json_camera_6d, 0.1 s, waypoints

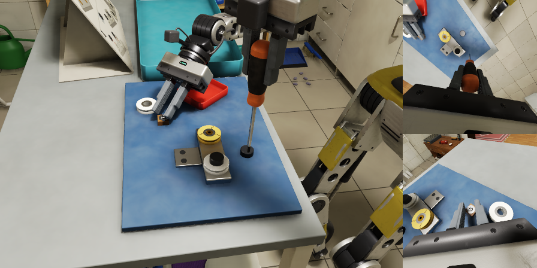R -82 -51 803, -47 87 -14, -83 -38 42, 22. L 84 -91 529, -2 76 65, 70 48 -54, 29. Camera 530, 2 -76 -65
{"right": {"position": [-0.082, -0.051, 0.803], "rotation": [-0.310, -0.311, -0.898, -0.825, -0.381, 0.417], "gripper": 0.022}, "left": {"position": [0.084, -0.091, 0.529], "rotation": [0.716, -0.441, 0.541, 0.698, 0.476, -0.535], "gripper": 0.029}}

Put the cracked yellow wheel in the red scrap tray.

{"right": {"position": [-0.061, -0.060, 0.782], "rotation": [-0.312, -0.309, -0.898, -0.825, -0.380, 0.417], "gripper": 0.062}, "left": {"position": [0.084, -0.092, 0.530], "rotation": [0.718, -0.439, 0.540, 0.696, 0.478, -0.536], "gripper": 0.019}}
